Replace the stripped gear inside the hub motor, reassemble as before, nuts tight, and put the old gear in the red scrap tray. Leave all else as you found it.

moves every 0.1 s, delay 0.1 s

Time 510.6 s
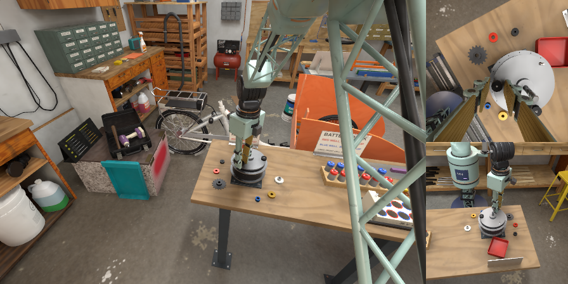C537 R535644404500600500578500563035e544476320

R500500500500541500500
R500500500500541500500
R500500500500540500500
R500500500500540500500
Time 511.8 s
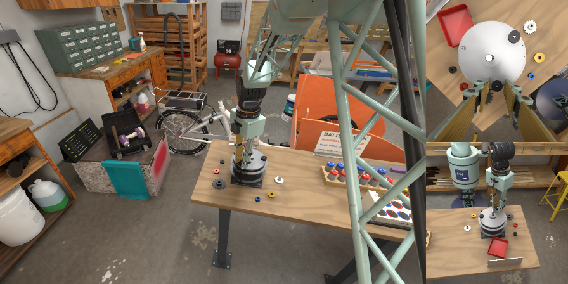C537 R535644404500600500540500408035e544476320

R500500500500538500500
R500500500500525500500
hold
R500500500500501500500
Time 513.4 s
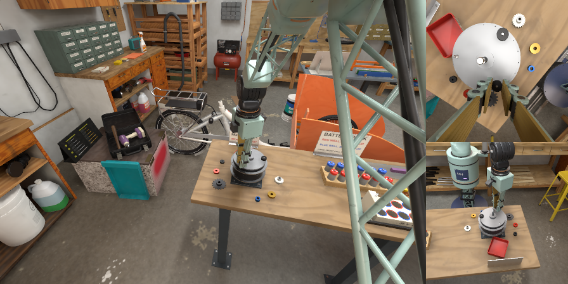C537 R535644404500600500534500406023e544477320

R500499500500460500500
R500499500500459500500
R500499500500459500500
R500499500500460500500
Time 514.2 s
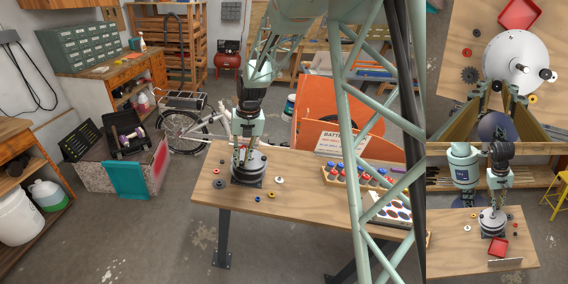C537 R535644404500600500600500508023e544477320

R500499500500460500500
R500499500500460500500
R500499500500459500500
R500499500500459500500
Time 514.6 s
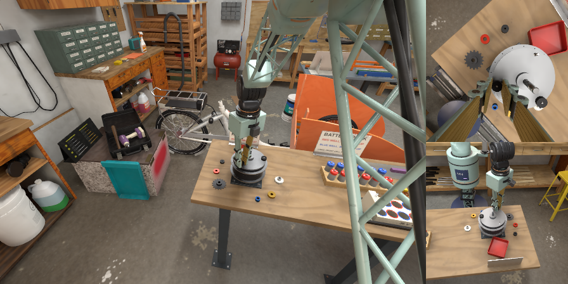C537 R535644404500600500577500564023e544477320

R500498500500460500500
R500498500500460500500
R500498500500460500500
R500498500500460500500
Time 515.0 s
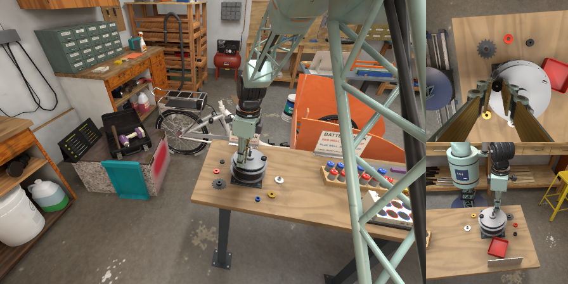C537 R535644404500600500534500594023e544476320

R500498500500460500500
R500498500500459500500
R500498500500459500500
R500498500500460500500
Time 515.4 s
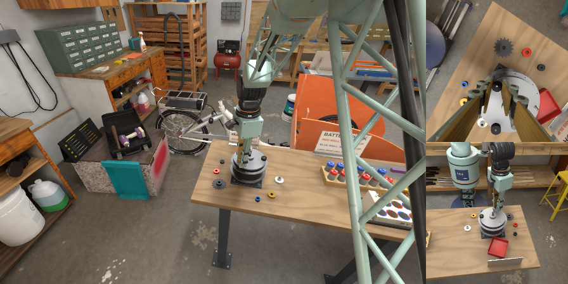C537 R535644404500600500474500596023e544477320

R500498500500460500500
R500498500500460500500
R500498500500460500500
R500498500500459500500
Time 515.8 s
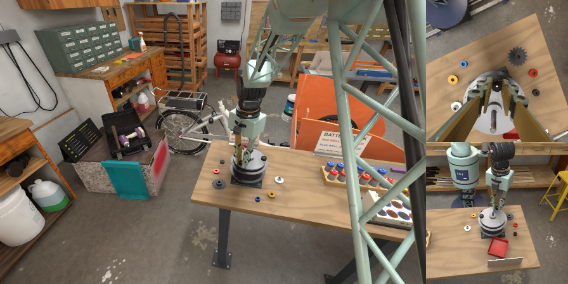C537 R535644404500600500423500564023e544476320

R500498500500459500500
R500499500500464500500
R500498500500479500500
R500497500500493500500
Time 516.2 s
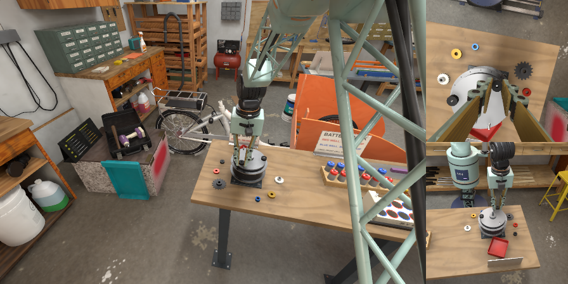C537 R535643404500600500401500514023e544476319

hold
hold
R500499499
R500490499
R500482499500503500500
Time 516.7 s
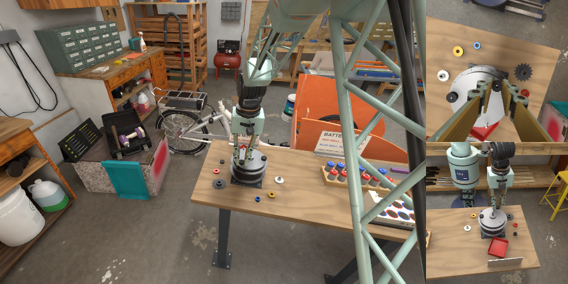C537 R535642404500600500401500512023e544476319

R499481498500517500500
R498486497500531500500
R496489492499538500500
R493490486499539500500
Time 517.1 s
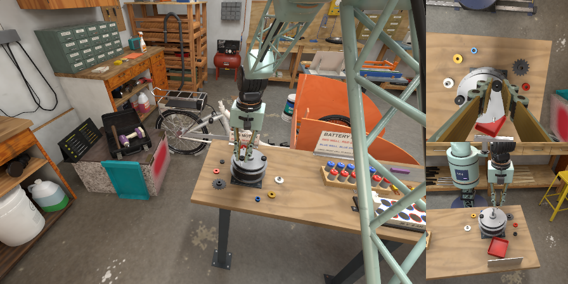C537 R535635403500600501406500535023e545472314

R490492481500538500500
R488493477500538500500
R488498477499537500500
R490503479499537501500
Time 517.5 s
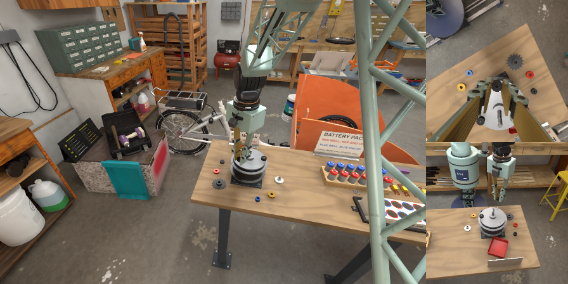C537 R531631395500600501441499581023e543468308

R491508482499538501500
R492514485499539501500
R494521489499540500500
R496526492499540500500
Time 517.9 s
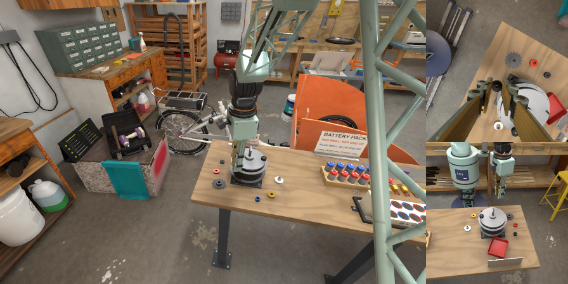C537 R527635387500600501495499600023e541466305

R497530494500540501500
R498532497500540501500
R499533498500540500500
R500533499500540500500
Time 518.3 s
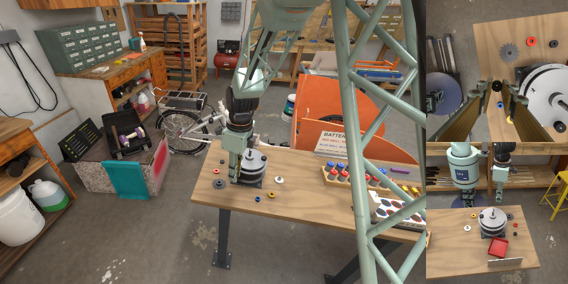C537 R525647385500600500553500585023e538471312

R500531499501539500500
R500528500501539500500
R500525500501539500500
R500527500500526500500
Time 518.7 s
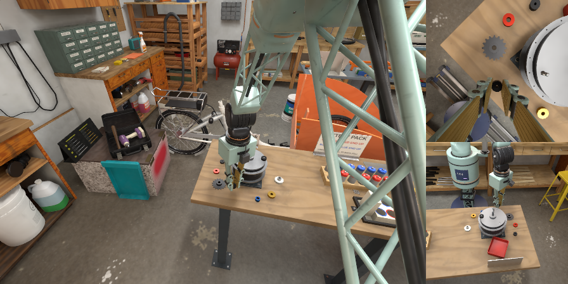C537 R525661384500600500592500540023e537478321

R500530500500510500500
R500525500
R500515499501500500500
R500506499
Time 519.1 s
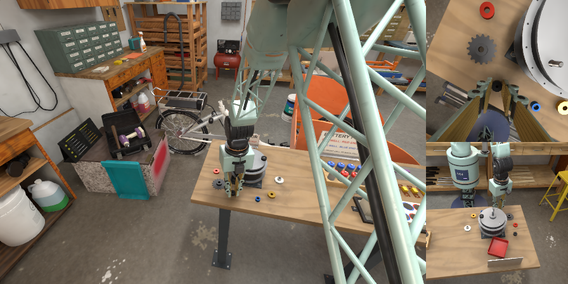C537 R525673384500600499598500517023e535485328

hold
hold
R500501500500500500518
hold
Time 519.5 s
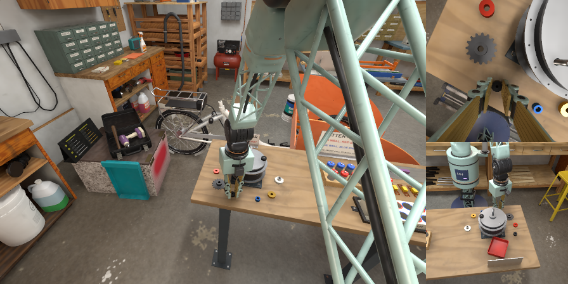C537 R525674384500600500598500517023e535486329

hold
hold
hold
hold
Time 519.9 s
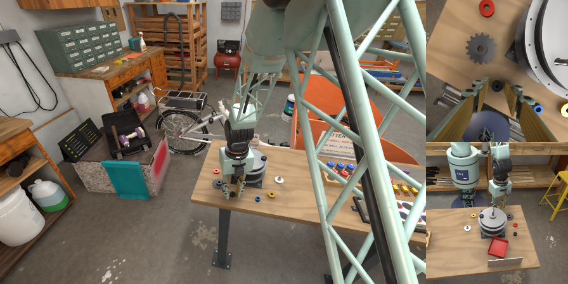C537 R525674384500600500598500517041e535486329

R500493500
R500477500
R500461500500506500500
R500454501500522500500
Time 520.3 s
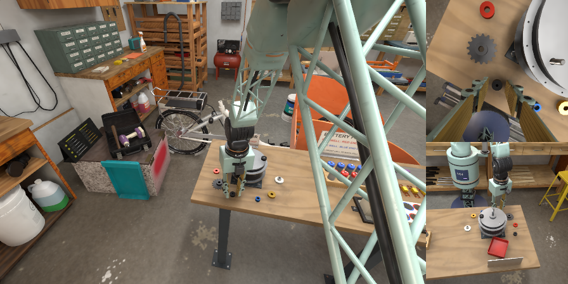C537 R525668384500600500599500516041e536480323

R500454501499536500500
R501453500499542500500
R502452501499543500500
R502451502500542500500
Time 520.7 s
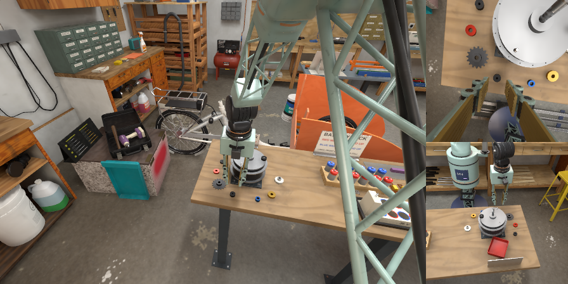C537 R526650384500600500596500473041e538472313

R505452504499542500500
R509453506499542500500
R514456511499542500500
R521462516499542500500
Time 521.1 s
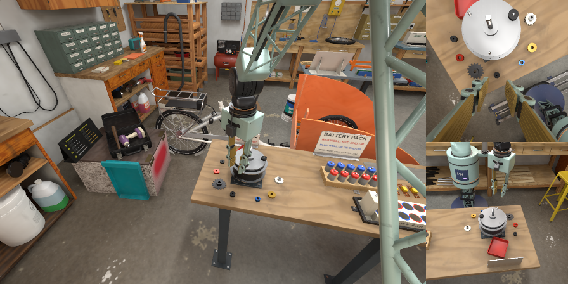C537 R528629386500600501562500421041e541463301

R529471522499542500500
R535482527499542500500
R538491529500542500500
R540500531500542500500
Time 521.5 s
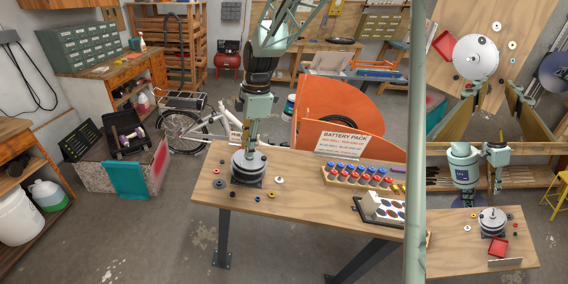C537 R539616395500600500504500400041e548462300

R539508530500542499500
R537516528501542499500
R532523524501542498500
R524531518501542498500
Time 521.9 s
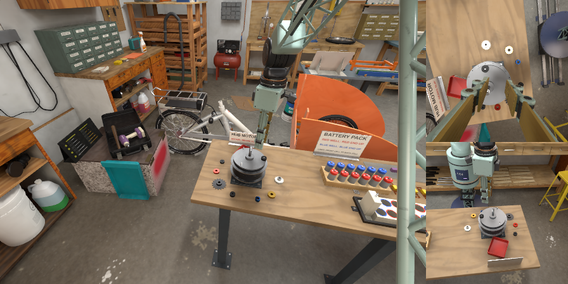C537 R555618407499600499444498417041e556468309

R514539512501542499500
R507539505502542499500
R503537501502535498500
R500535499501519499500
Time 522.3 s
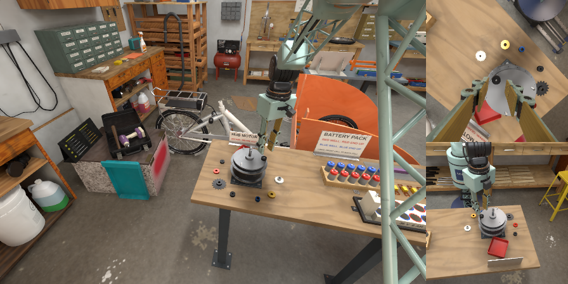C537 R562633412499600499406498467041e560476320

R499528500501505499500
R500515500
R500504500501499500460
hold
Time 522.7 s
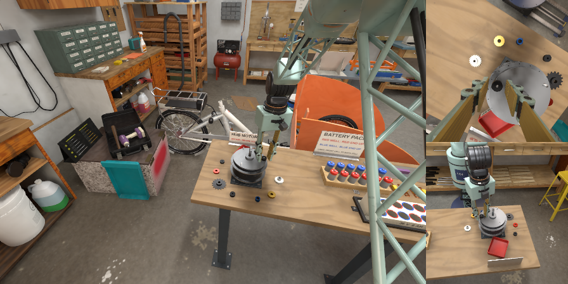C537 R563644412500600499401500483041e560481325

R500500500
hold
hold
R500500500
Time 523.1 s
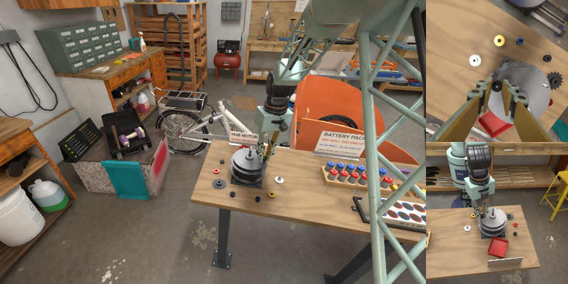C537 R563644412500600500402500482023e560480325

hold
hold
R500500500500483500500
R500500500500466500500
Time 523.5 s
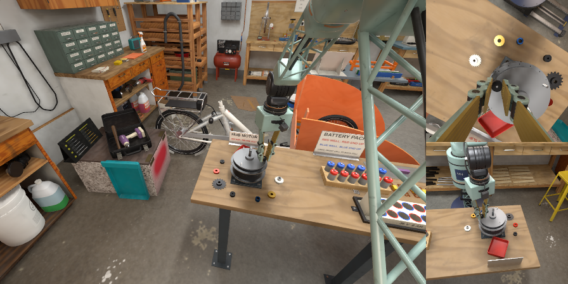C537 R563644412500600500402500480023e560480325

R500500500500459500500
R500500500500459500500
R500500500500459500500
R500500500500459500500
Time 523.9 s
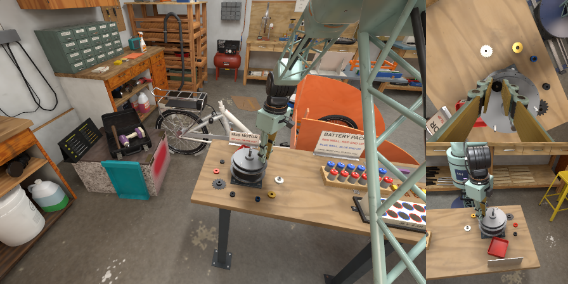C537 R563644412500600500431500427023e560480325

R500500500500460500500
R500500500500460500500
R500500500500459500500
R500500500500459500500
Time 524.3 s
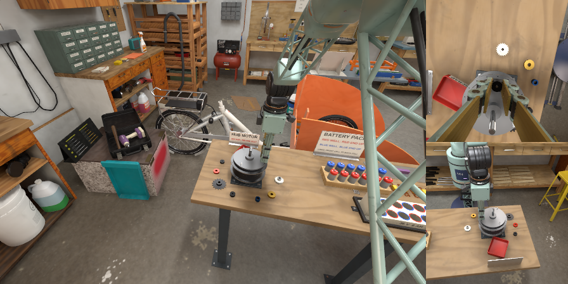C537 R563644412500600500486500401023e560481325

R500500500500460500500
R500500500501460500500
R500500500501459500500
R500500500500459500500
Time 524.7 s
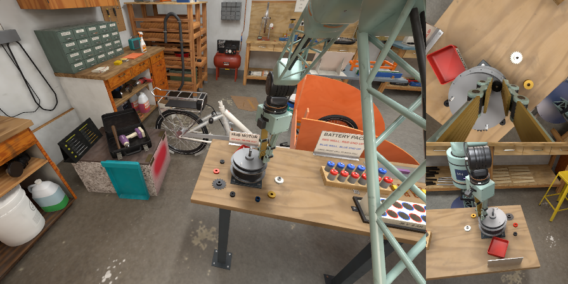C537 R563644412500600500545500411023e560481325

R500500500500459500500
R500500500500459500500
R500500500500460500500
R500500500500460500500
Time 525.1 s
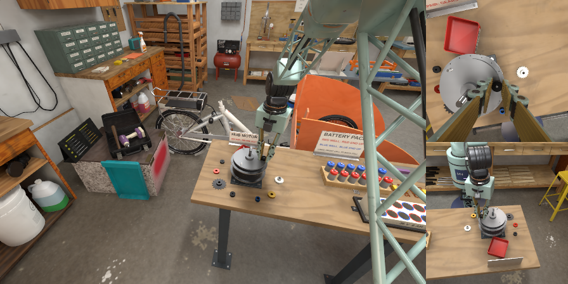C537 R563644412500600500589500454023e559481325

R500500500500459500500
R500500500500459500500
R500500500500460500500
R500500500500459500500
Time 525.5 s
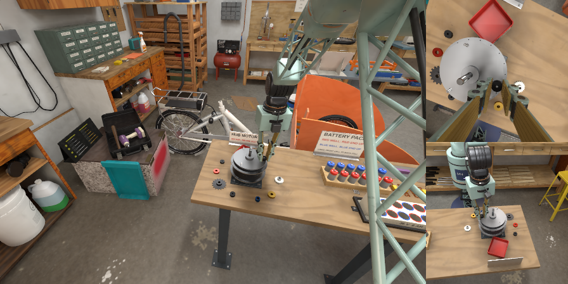C537 R563644412500600500599500514023e559480325

R500500500500459500500
R500500500500460500500
R500500500500460500500
R500500500500459500500
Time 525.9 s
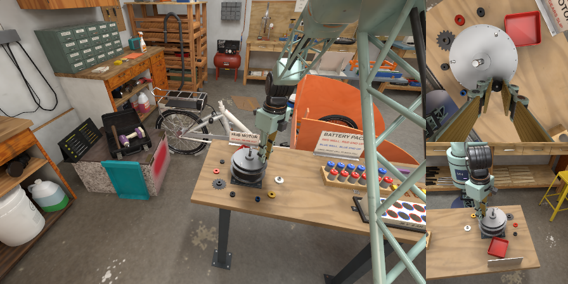C537 R563644412500600500573500568023e559480325

R500500500500459500500
R500500500500460500500
R500500500500459500500
R500500500500459500500
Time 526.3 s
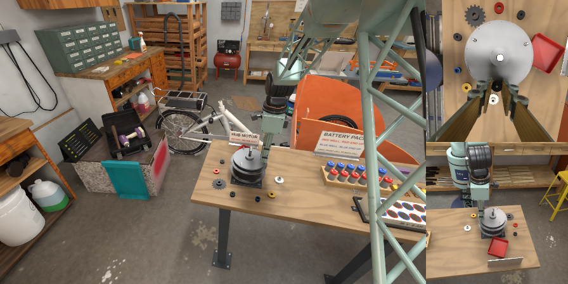C537 R563644412500600500521500598023e559480325

R500500500500459500500
R500500500500460500500
R500500500500460500500
R500500500500459500500
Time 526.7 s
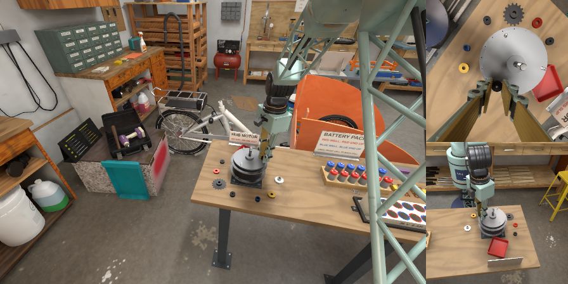C537 R563644412500600500460500592023e559480325

R500500500500459500500
R500500500500466500500
R500500500500482500500
hold
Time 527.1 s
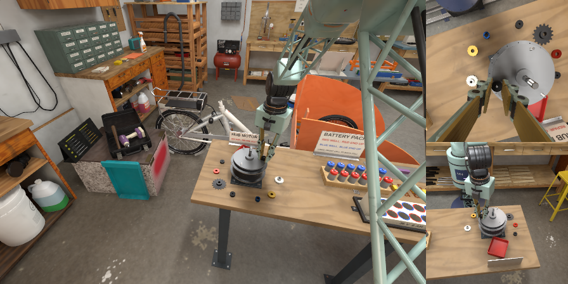C537 R563644412500600500419500559023e559480325

hold
R500500500500500500512
hold
hold
hold
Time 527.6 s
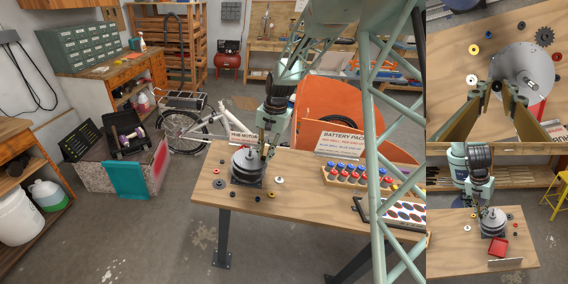C537 R563644412500600500418500557027e559480325

hold
hold
R500500500500501500500
R500500500500514500500
R500500500500530500500
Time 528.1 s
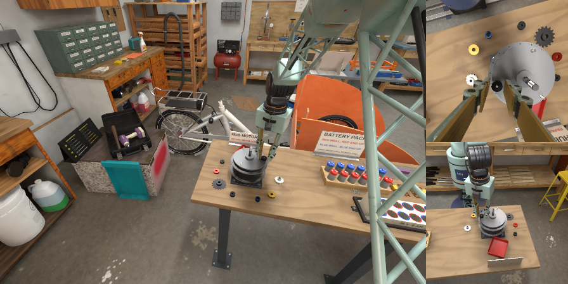C537 R563644412500600500418500558035e559480325

R500500500500538500500
R500500500500540500500
R500500500500541500500
R500500500500541500500
